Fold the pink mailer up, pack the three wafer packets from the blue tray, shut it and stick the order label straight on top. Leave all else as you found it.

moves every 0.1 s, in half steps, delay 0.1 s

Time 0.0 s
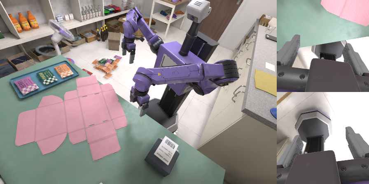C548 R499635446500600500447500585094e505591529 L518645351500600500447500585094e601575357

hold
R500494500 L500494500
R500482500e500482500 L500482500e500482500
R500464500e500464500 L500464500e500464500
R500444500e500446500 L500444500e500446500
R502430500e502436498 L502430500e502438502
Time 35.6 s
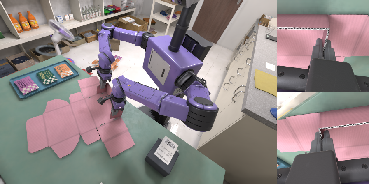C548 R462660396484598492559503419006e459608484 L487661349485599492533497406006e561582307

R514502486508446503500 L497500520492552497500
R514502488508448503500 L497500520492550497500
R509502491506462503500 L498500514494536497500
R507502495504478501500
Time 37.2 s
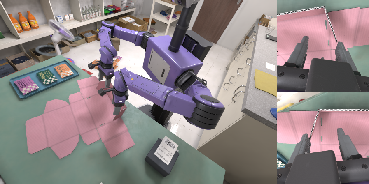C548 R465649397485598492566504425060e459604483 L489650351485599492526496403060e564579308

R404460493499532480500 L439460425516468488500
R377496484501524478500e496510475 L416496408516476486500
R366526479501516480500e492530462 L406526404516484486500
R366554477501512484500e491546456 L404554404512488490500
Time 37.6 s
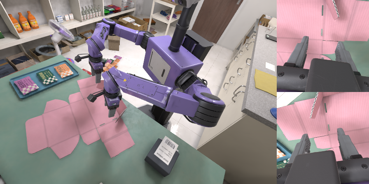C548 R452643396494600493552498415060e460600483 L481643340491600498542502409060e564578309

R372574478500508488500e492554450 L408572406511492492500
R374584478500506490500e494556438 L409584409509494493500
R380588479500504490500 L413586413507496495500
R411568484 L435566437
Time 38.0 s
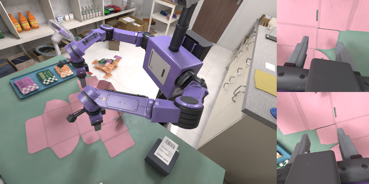C548 R432653392501600494548494412060e459606476 L467653326496600505546506411060e553586310

R449542492 L461542463502498500500
L486516486
R496502501
hold
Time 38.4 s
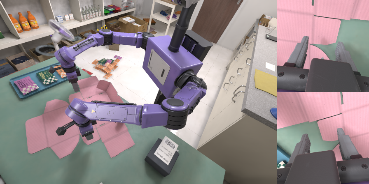C548 R423660391504600494547493412060e459611469 L460660320497600507547507412060e545593313

hold
hold
hold
R496528485500494500500 L509530495500496500500
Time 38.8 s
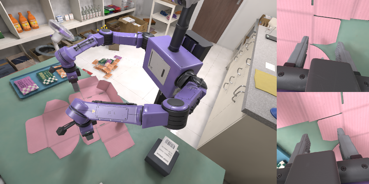C548 R423660391503600494547493412060e459611469 L460660319497600506547507412060e545593313

R490558472500490500500 L518558491500490500500
R487578466500486500500 L520580487500486500500e511534480
R487580466500488500500 L518580487500488500500e511532482
R492564476 L513562494500492500500
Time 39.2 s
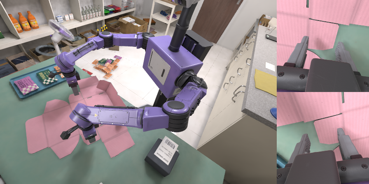C548 R422669386504600494552493415060e460615463 L463669318497600506552507415060e546596311

R496546485500496502500 L508544499
R504528490 L501526508
R508514487 L494514511
R511506483 L489506517
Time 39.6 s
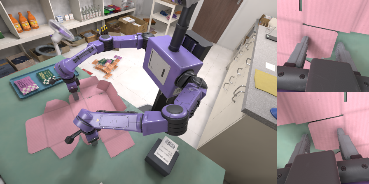C548 R421674385504600494553493416060e460618461 L464675318497600506553507416061e547598310

R511506480e504510486 L487506520
R509504483
hold
hold
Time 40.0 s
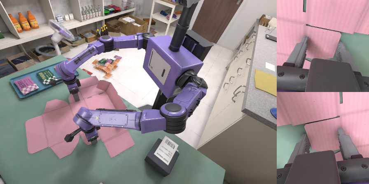C548 R422675383503600495553495416062e461618459 L463675319497600504553505416062e545598311

L492504511
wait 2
L492502511
R506500491 L492500511
R506496491 L492496511506500503500
R506494489 L492494511
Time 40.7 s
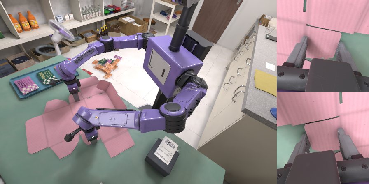C548 R422675383502600496553495415062e461618459 L463675319498600504553505416062e545598312

R506488489494498497500 L494490511
R508484489493498495500 L494484511507500505500
R510478487 L494478513
R510474487491500494500 L494472513509500506500
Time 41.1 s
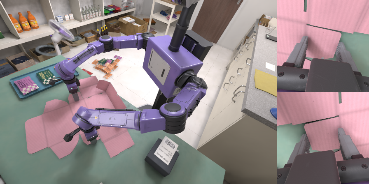C548 R422673383503600495554494416062e461618459 L462674319497600505554506416062e545598311

R512472486491500494500 L491470517509500506500
R513468482489500492500 L491468519511500506500
R516466478489498492500 L488466522511500506500
R518466477489498492500 L486466524511500508500
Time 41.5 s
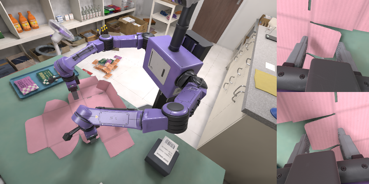C548 R422669382505600492553491416063e461616460 L462669320495600508554509416063e546596311

R519468473487498492500 L483466530513500508500
R521472471487500492500 L483470530513500508500
R516480474 L486480526
hold
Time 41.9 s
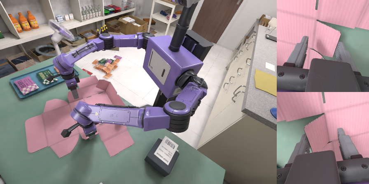C548 R425664379508599487553485417060e461614459 L460664323492599512553514417060e547595311

hold
hold
hold
hold
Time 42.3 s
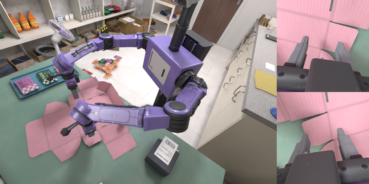C548 R426663378509599486553483417060e461614459 L459663325491599514553517417060e547594311

R490516513494498497500 L521506473504498503500
R482532523491496494500 L538512449506498503500e550516463
R479546527489496492500 L548532439509496506500
R487550518491496494500 L540550450511498506500
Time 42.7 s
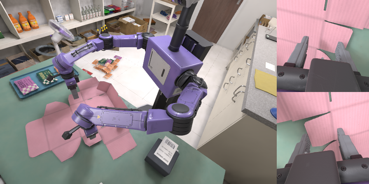C548 R424665380511598483553480418060e460615461 L462664321490598516554519418060e549595309

R493544509e500532510 L523556469
R498534502 L510548487506500503500
R506514491498500498500 L497524506
R515496480496500497500 L487500520502500502500
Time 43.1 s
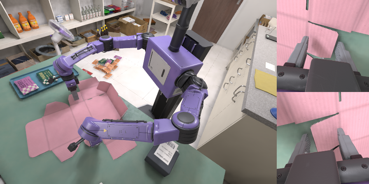C548 R423672381513597480554476419060e460620463 L466672316487597520554524419060e555600304

R526464462494500497500 L476468539504500503500
R535440447491500494500 L465442553507500505500
R546426428483500489500 L454426574517500511500
R558432414476500484500 L443428588526500516500
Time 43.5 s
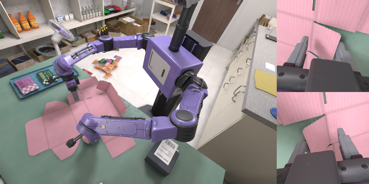C548 R426667376514596478554473420061e460619461 L463667320486597522553526420061e554599305

R564462405475500482500e512506465 L438458597527500519500
R559488412476500484500e511520467 L441486588524500516500
R526498464484498485500 L473486542513500510500
R486496524492496485500 L510468485502498502500
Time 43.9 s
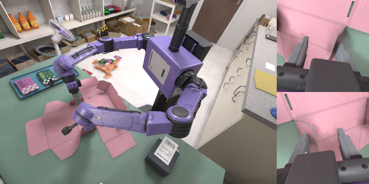C548 R435661363522591466551460424060e462618456 L454661334478592533551540423060e550598308

R451510579499492480500 L549450447489492490500e542474480
R439528602506488477500 L573442435482486483500e556458479
R453532582505490479500 L592440442481476477500
R472524548 L597440451482470475500
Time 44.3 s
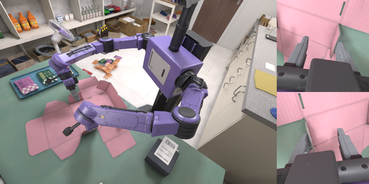C548 R428663374534588468549454426060e462620457 L462653327481594527557533425060e556593306

R489510520501496494500 L578454466487474480500
hold
R500500502
hold
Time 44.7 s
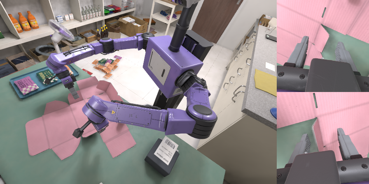C548 R427664376537587469549453427060e462620456 L472647323486597520567524430060e562588304

L502500500
hold
hold
hold
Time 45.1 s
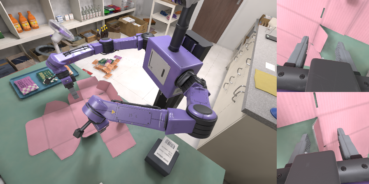C548 R427665376537587469549453427060e462620456 L472647323487597520568524430060e563588304

hold
R498500500500500500460 L502498500500484498476
R500500502500500500460 L506494501503468494500
R500498502500500500460 L510492504503454492500
R500498502500500500473 L512492504504450490500
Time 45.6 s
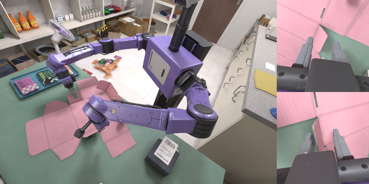C548 R427665376537587469549453427020e462620456 L472647323487597519574523436036e563586305

L511492506504448490500
L512492504502448488500
R500500500 L509492506504446488500
L512492504502446488500e505482507
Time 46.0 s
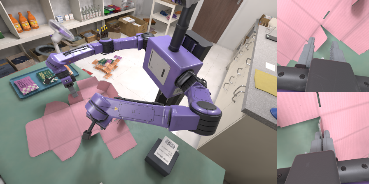C548 R426665377537587469549453427006e462620456 L474646324486597518587520456036e564584305

R500500502 L512492504504446488500e505482507
L512490504504446490500e507482507
L512492504504448490500
L511492506502448490500
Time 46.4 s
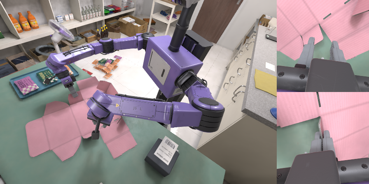C548 R426665377537587469549453427006e462620456 L475645324487598516597515483036e565580307

L511492506502448488500
L511490506504446488500
L512492504504446488500
R500500502 L510490504504446490500
